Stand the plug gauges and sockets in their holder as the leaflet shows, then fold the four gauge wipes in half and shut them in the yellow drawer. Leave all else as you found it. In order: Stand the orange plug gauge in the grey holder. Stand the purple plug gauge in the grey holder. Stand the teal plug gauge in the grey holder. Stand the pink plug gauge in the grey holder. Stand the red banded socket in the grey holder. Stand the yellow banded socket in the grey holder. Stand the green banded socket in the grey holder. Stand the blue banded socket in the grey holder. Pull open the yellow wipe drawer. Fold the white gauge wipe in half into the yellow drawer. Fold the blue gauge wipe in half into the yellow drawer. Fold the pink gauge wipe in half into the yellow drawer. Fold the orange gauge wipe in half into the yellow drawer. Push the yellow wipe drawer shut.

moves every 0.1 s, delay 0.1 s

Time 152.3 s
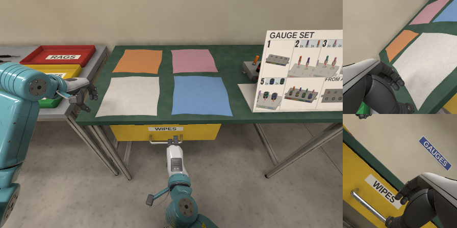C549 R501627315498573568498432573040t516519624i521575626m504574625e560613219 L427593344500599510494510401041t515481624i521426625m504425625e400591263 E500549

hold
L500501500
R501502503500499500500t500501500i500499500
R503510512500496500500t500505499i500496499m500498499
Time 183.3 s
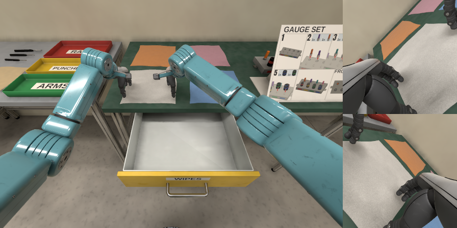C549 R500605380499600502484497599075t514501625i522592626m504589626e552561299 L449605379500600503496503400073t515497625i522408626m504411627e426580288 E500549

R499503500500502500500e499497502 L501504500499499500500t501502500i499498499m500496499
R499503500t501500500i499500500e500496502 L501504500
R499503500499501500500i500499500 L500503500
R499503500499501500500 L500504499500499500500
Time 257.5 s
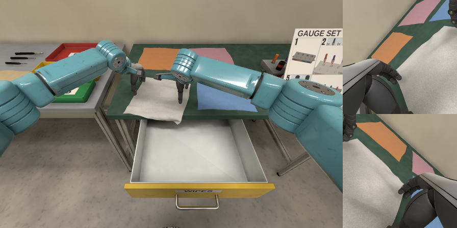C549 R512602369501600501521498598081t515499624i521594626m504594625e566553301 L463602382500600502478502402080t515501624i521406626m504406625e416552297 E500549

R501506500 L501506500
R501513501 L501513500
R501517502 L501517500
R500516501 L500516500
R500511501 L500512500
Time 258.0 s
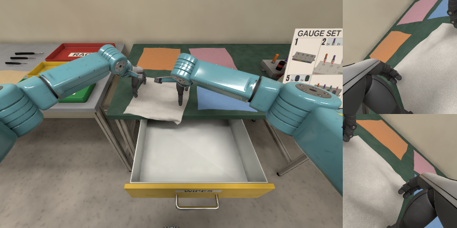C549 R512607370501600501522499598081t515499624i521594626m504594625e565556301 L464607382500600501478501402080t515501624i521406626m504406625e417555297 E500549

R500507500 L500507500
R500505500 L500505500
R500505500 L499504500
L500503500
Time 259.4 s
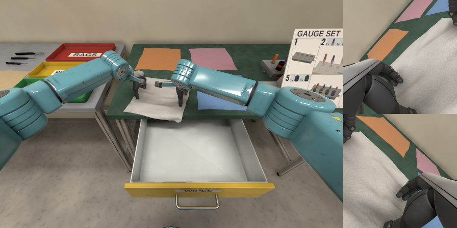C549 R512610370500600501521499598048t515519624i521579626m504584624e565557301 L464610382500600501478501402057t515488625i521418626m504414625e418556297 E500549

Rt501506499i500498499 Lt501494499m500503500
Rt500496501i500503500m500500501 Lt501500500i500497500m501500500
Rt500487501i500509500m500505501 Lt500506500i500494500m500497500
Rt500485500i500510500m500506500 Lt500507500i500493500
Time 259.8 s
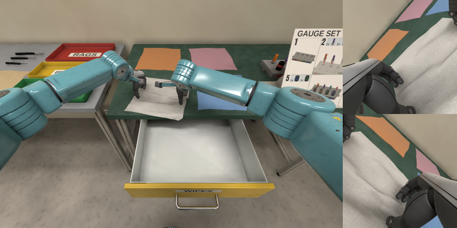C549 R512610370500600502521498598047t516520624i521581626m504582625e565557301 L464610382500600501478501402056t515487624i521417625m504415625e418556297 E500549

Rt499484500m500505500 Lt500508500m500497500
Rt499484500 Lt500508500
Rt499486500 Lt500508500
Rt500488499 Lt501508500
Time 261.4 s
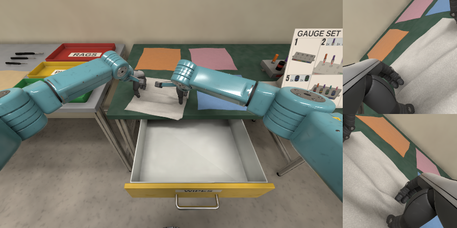C549 R512611370501600501521499598026t516530622i521566623m504575624e565557301 L464610382500600501478502402048t515483624i521421625m504419625e418556297 E500549

Rt499477502i500516502m500508501 Lt500507500m500498500
Rt499474502m500510502 Lt500508501
Rt499477500m500508501
Rt499483499m500502500 Lt500507501m500498501
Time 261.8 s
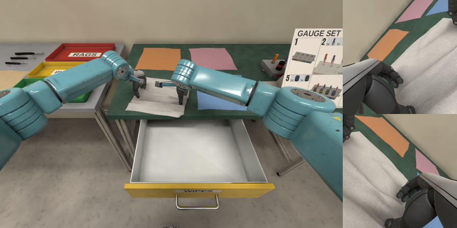C549 R512610370501600502522498598057t515511624i521582625m504584626e565557301 L464610382500600502478502402054t515486624i521418625m504418625e418556297 E500549

R500500500t499487499 L500500500t500507500m500499500
Rt499493500m500499500 Lt500508500
Rt500501500 Lm500501500
Rt501509501 Lt501503500
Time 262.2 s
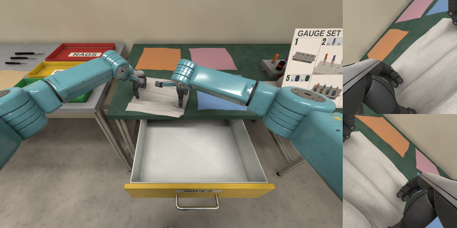C549 R512610370501600502521498598068t514500624i521582625m504584625e565557300 L464610382500600501478501402060t515492624i521417625m504417625e418556297 E500549

Rt501511500m500499500
Li500501500
Lt500494500i500504500m500502500
Lt501484499i500510499m500505499
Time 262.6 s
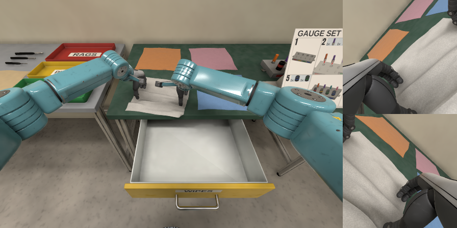C549 R512610370501600502521498598058t515510624i521582625m504583625e565557301 L464610382500600502478502402060t515492624i521419625m504418625e418556297 E500549

Lt501473497i500516498m500509499
Lt502470494i500519497m500512498
Lt502476494i500517497m500513498
Lt499509503i500495502m500499501
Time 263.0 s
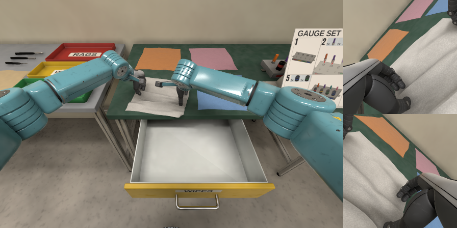C549 R512610370501600502521498598057t515510624i521582625m504583625e565557301 L464610382500600502478502402011t517461620i521440623m504431623e418556297 E500549

Lt498511505i500495503m500500502
Lt498508504i500498502m500502502
Lt499498500m500504500
Lt500495500i500505500m500505500
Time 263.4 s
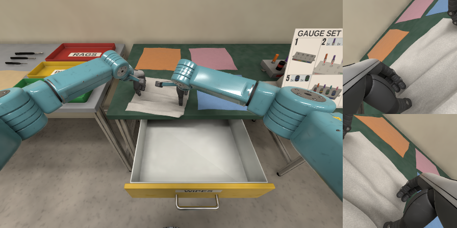C549 R512610370501600502521498598057t515510624i521582625m504583625e565557301 L464610382500600502478502402021t515470624i521436625m504432626e418556297 E500549

Lt500495500i500504500m500506500
Li500504500
Lt500496500i500505500m500506500
Lt500496500i500505500m500506499
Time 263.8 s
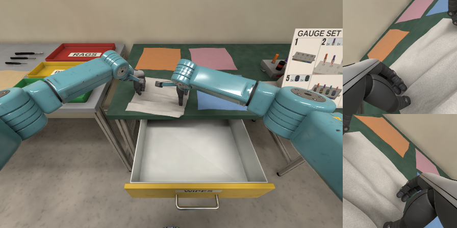C549 R512610370501600502521498598057t515510624i521582625m504583625e565557301 L464610382500600502478502402011t515465624i521441625m504437626e418556297 E500549

Lt500496500i500505500m500506500
Lt500496500i500506500m500506500
Lt500496500i500506500m500505500
Lt500495500i500507499m500506500
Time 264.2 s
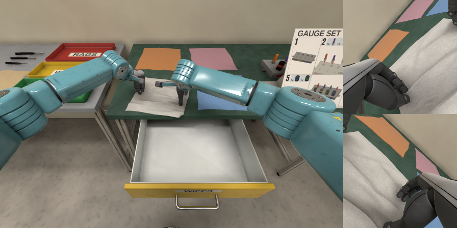C549 R512610370501600502521498598057t515510624i521582625m504583625e565557301 L464610382500600502478502402003t515462625i521445627m504445626e418556297 E500549

Lt500493500i500503499m500506500
Lt500492499m500506499
Lt500493498i499507498m500504498
Lt501481493i498515495m500508496
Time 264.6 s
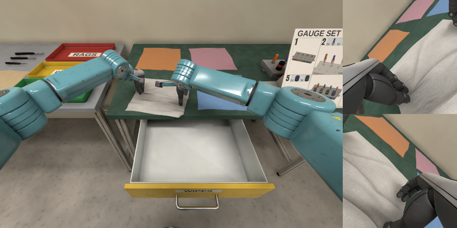C549 R512610370501600502521498598057t515510624i521582625m504583625e565557301 L464610382500600502478502402000t515461626i521447626m504448627e418556297 E500549

Lt502471487i498522491m501511494
Lt504466484i498525488m501512493
hold
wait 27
R500498500t500499500i500502500m500502500 L500501500t503469486i498522490m501509495
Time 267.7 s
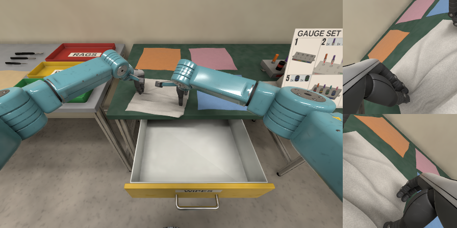C549 R512610370501600502521498598057t515510624i521582625m504583625e565557301 L464610382500600502478502402000t515461626i521448626m504449626e418556297 E500549

R500496500t500498500i500503500m500503500 L500499500t502477491i499516493m500506496
R500495501t500492500i500508500m500508500 L500498500t500495497i500501499m500497499
R500496501t500487500i500513500m500512500 L500497500t499509499i499494498m499489500
R501497501t500487500i500513500m500513500 L500496501t499517499i498482499m500482500
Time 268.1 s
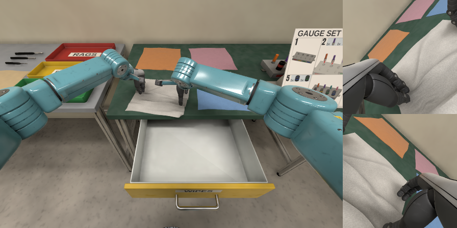C549 R512608371501600502521498598073t515503624i521591625m504591626e565556301 L464609382500600502478502402002t515462625i522447626m504444625e418555297 E500549

R501497502 L500496501t500524499i498476499m500478499
R501497502 L500497501t500520499i499477500m500481499
R500497501 L500497500t500517500i500481500m500484500
R500498501 L500497500t500516500i501484500m500484500
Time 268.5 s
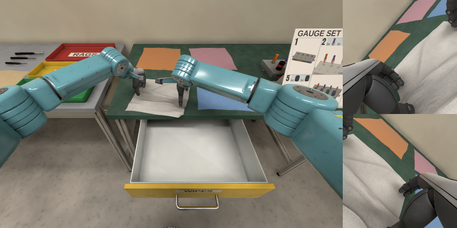C549 R512607371501600502521498598090t515495624i521599625m504599625e565556301 L464607382500600502478502402053t515487624i521419625m504420625e418555297 E500549

R500498502 L500497500t500517500i501484500m500483500
R500498501 Lt500514500i500487500m500486500
Lt500508500
R500500500
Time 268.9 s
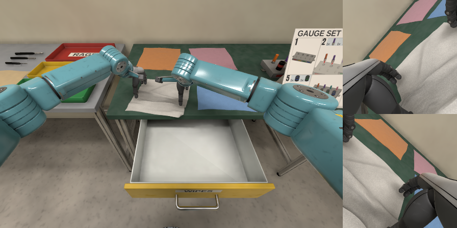C549 R512607371501600502521498598090t515495624i521599625m504599625e565555301 L464607382500600502478502402089t515505624i521401625m504402625e418554297 E500549

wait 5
Rt500508500i500494500m500495500 Lt500494500i500506500m500506500
R499500499t500513500i500488500m500489500 Lt500489500i500512500m500511500
Rt500512500i500488500m500488500 L501501500t500489500i500512500m500512500
R500501499i500495500m500495500 Lt500489500i500512500m500512500
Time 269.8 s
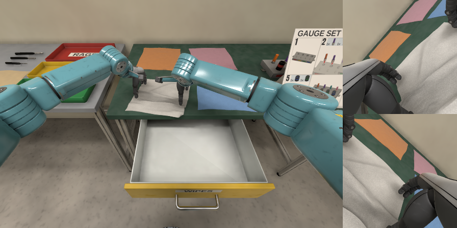C549 R512607371501600502521498598072t515504624i521590625m504592625e565555301 L464607382500600502478502402074t515498625i521410625m504409625e418555297 E500549

R500501499t500502500 Lt500491500i500505500m500505500
R500501499t500501500i500499500m500497500 Lt500496500i500505500m500505500
Rm500497500 L501500500t500497500m500503500
R500501499 Lm500501500
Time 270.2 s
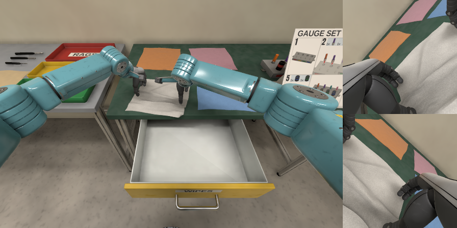C549 R512607371501600502521498598064t515508624i521587625m504587625e565556301 L464607382500600502478502402056t515489625i521418625m504418625e418555297 E500549

L501501500t500492499i500506499m500503499
R499501499 Lt500500499i500501500m500501500
R499502499 L500503499t500501500i500499500
R499505498 L500505500
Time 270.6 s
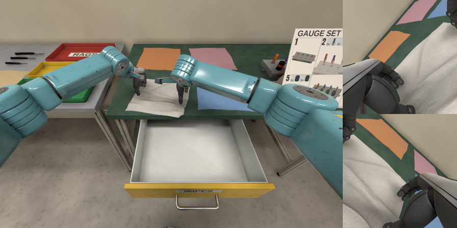C549 R512607371501600502521498598063t515508624i521586625m504586625e565556301 L465607382500600502478502402050t515485624i521422625m504420625e418555297 E500549

R500506498 L500506500
R500506499 L500506500
R500506499 L500506500
R500505499 L500505500
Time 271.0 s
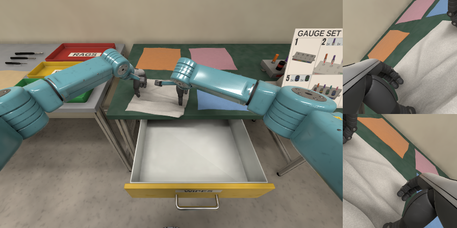C549 R512610370501600502521498598063t515508624i521586625m504586625e565557300 L464610382500600502478502402053t515487624i521420625m504420625e419556297 E500549

R500503500
Lt500499500
L500502500
Lt501499500
hold
Rt500503500i500499500m500499500 Lt501498500i500501500m500501500
Rt500507500i500496500m500498500 Lt501494500i500504500m500502500
Rt500512500i500493500m500496500 Lt501489499i500507500m500504499
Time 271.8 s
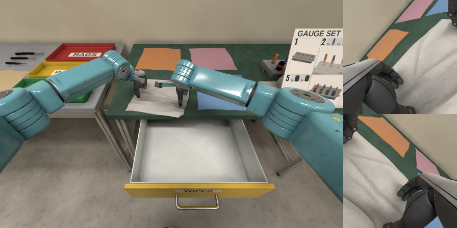C549 R512610370501600502521498598062t515508624i521585625m504586625e565558301 L465610382500600501478501402052t515487624i521420625m504420625e419556297 E500549

Rt500512500i500493500 Lt501488499m500504499
Rt501515498i500491499m500494499 Lt501486498i500507499m500505499
Rt501511499m500494499 Lt501491499m500504500
Rt500507499m500494499 Lt500495499m500504500
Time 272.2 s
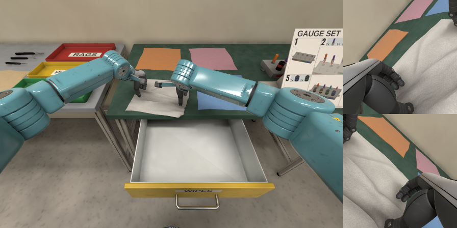C549 R512610370501600501521499598042t516521623i521576625m504580625e565558301 L465611382500600501478501402035t515476623i521428625m504425624e419556297 E500549

Rt500502500i500499500m500496500 Lt500499500i500501500
Rt500501500
Rt500498501i500502501m500500501 Lt500502501i500498501m500500501
Rt499496501m500499501 Lt500504501m500500501
Rt499496501 Lt500505501
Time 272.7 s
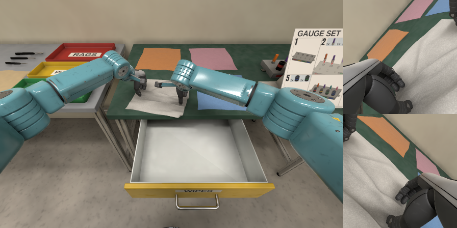C549 R512610370501600502521498598038t516522624i521575625m504576625e565558301 L465610382500600502478502402032t515475624i521429625m504428625e419556297 E500549

Rt499499500 L500501500t500501500
Rt500504500i500496500m500499500 Lt500496500i500503500m500501500
Rt500508499i500494499m500498499 Lt500492499i500506499m500502499
Lm500503499
Rt500510498i500494499m500496499 Lt501490498i500506499m500504499
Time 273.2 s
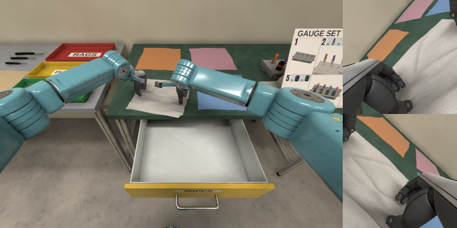C549 R512610370501600502521498598033t516525624i521571625m504574625e565558301 L465610382500600502478502402027t515472624i521432625m504429625e419556297 E500549

hold
Rt501511497i500494499m500495499 Lt501493498i500504499m500504499
Ri500495499 Lt500496499m500503500
R500500500t500504500i500497500m500497500 Lt499500500i500501500
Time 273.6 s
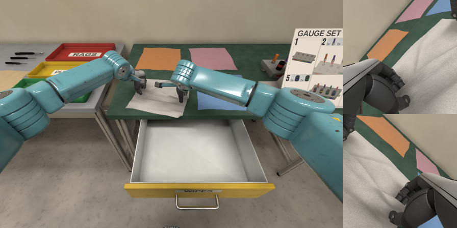C549 R512611370501600502521498598017t516535622i521565624m504569624e565558300 L465611382500600502478502402013t516463622i521437624m504433624e419556297 E500549

Rt499488504i500505502m500501502 Lt499511503i500495502m500499502
Lt499511503
Rt499489502 Lm500498501
Rt499492500 Lt500505501i500497501
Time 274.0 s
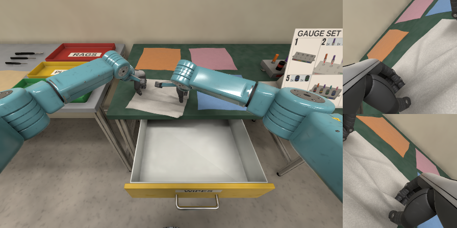C549 R512610370501600502521498598024t516529624i521568625m504569625e565558301 L465610382500600502478502402022t515471624i521434625m504434625e419556297 E500549

Rt499493500 Lm500498501
Rt499494501 Lt500504501
R500500500t499495501 L500500500t500504501i500498500
hold
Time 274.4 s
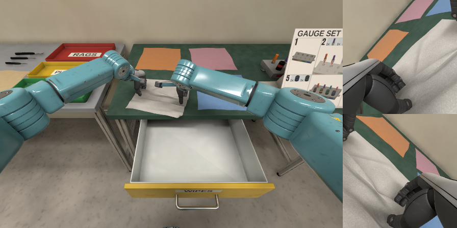C549 R512610370501600502521498598031t515523624i521569626m504569626e565558300 L465610382500600502478502402027t515474625i521432626m504433626e419556297 E500549

Lt500503500m500498500
Rt500498500m500499500 Li500501500
R500499500t500501500 L500500500
R500498500t501500500i500501500m500501500 L500498500t500502500i500500499
R500497501t500494500i500507500m500507500 L500497501t500506500i500495500m500494500
R501498503t500492500i500509500m500509500 L500497502t500504500i500495500m500495500
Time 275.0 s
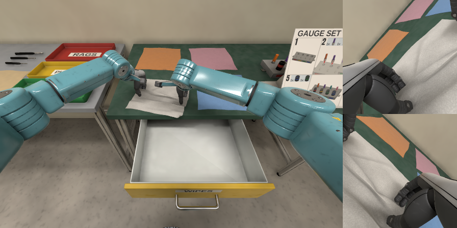C549 R512610370501600501521498598032t515523625i521569626m504569626e565557300 L465610382500600502478502402030t515476624i521432625m504431626e419556297 E500549

R501499503t500494500 L501499502t500502500m500498500
R501500503 L501500502
R500500503 L500500503t500499500
R500500504 L500500503
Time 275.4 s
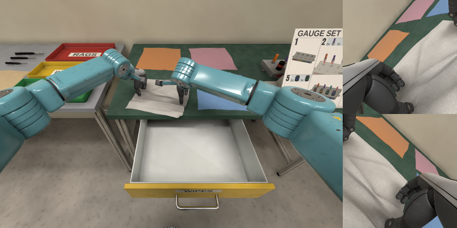C549 R512609371501600501521498598047t515516625i521578626m504578626e565557301 L465609383500600501478501402037t515479624i521428625m504428626e420556298 E500549

R500501503
R501502501 L500502501
R500503500 L500503500
R500504500 L500504500
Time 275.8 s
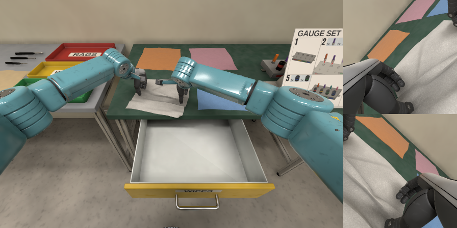C549 R512610372501600502521498598047t515516625i521578626m504578626e564557301 L465610384500600502478502402036t515479624i521428625m504428626e421556298 E500549

R500503500 L501503500
hold
hold
Rt500501500i500499500m500499500 Lt501499500i500501500m500501500
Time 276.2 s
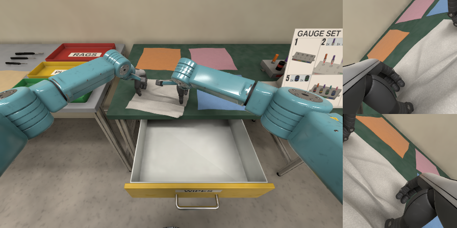C549 R512610372500600502521498598047t515516624i521578626m504578626e564557301 L465610384500600502478502402036t515479624i521428625m504428626e421556298 E500549

R501502501t500504500i500498500 L500502501t501497500i500502500
R501502502t501508499i500495499m500497499 Lt501493499i500504499m500503499
R501502503t501515498i500491499m500495499 L500502502t501488498i500507499m500505499
R501502504t502523495i500487497m500493498 Lt501483496i500509498m500506498
R501502504t502525493i500486497m500491498 L501502503t501484496i500509498m500505499
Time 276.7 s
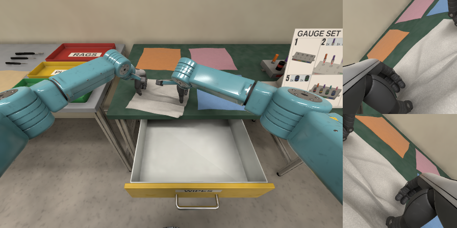C549 R513611373501600501521499598027t516528623i521568624m504573624e563557301 L465611384500600501478501402021t515470623i521435624m504433624e421556298 E500549

R501501503t501518495i500489497m500492498 Lt501489497m500505499
R500500502t500507498i500495499m500494499 L501500502t500496500
R500500502t500499502i500499501 Lt500500501i500501500
R500500503t499496502i500500501m500498501 L500500502
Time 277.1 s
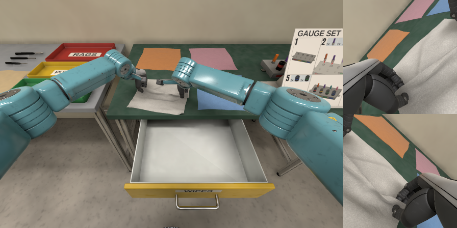C549 R513611374501600501521498598004t517543619i521559622m504565623e563557301 L465611385500600502478502402007t516460621i521441623m504437623e423556298 E500549

R501500503t499496502i500500501 L500500502t500502501i500500501m500501501
R501500502t499497502m500498501
R501500502 L501500501t500500501i500501500m500502500
R500500503t500501500i500498500m500498500 L501501502t500499500
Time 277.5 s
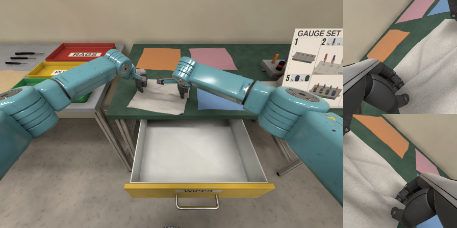C549 R513611375501600502521498598007t516539622i521559623m504562624e562557301 L465611385500600502478502402007t516462622i521441624m504439624e423556298 E500549

R500500503t501504499i500497500m500498500 Lt500498500i500502500m500502500
R501500503t501507498i500495499m500497500 L500501502t500497499i500502500
hold
Rt500503499 Lm500501500
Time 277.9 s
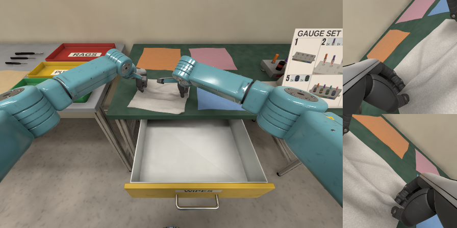C549 R513611376501600502521498598002t516542621i521557623m504559624e561557301 L466611386500600502478502402004t516461622i521443624m504441624e424556299 E500549

R500501501t500501500i500498500 L500501501t500500501i500500501
Rt500500501i500499500 Lt500501501i500499501m500499501
Rt500498501i500500501 Lt500502501m500499501
Rt499497501i500501500m500500501 Lm500500501
Ri500501500m500501501 Lt500503501
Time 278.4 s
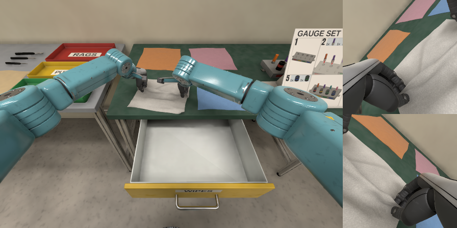C549 R513611376501600502521498598004t516539622i521558624m504559624e561557301 L466611386500600502478502402005t516462623i521442624m504442625e425556299 E500549

Rt499496501 Li500498501
Ri500502501
Rt500496501 Lt499503501
hold
Ri500502501
Rt500497501
Rt500500501i500501500 Lt500501500i500501500
R500501500t500504499i500498499m500499500 L499501499t499500500
R500501499t501510497i500494498m500497499 L499501498499500500500t500497499i500502499m500501500
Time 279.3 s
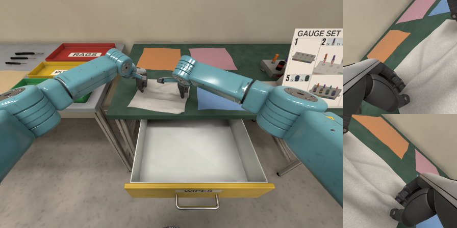C549 R513611376501600502521498598006t515537623i521558625m504559624e561557301 L466610386500600502478502402006t516463623i521442625m504442625e424556299 E500549

R500501498t502518493i500489496m500494498 L499501498t501491497i500506498m500503499
Rt503521491i499487495m500493497 L499501498t502484494i499510496m500506498
R500500499t503521490i499487494m500493497 L499501498t503478490i499514494m500509496
Ri499487494 L499501498i499514494
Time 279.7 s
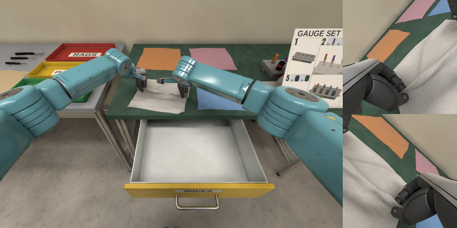C549 R513610375501600502521498598000t516541622i521555624m504557624e562557301 L465610386500600501478501402000t516459622i520444624m504444624e424556299 E500549

R500501500t503521490i499486494 L500502498t503479490i500515494m501507497
hold
Rt503521490m501493497
Lt502479490i498516493m500507497
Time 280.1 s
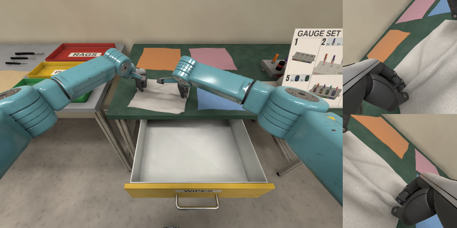C549 R513610375501600502521498598000t515541622i519556624m504557624e562557301 L465610385500600501478501402000t517458622i522444624m504445623e423556298 E500549

L500503500
Lt502478490
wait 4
R500496500 L501498499
R500491500 L500493499
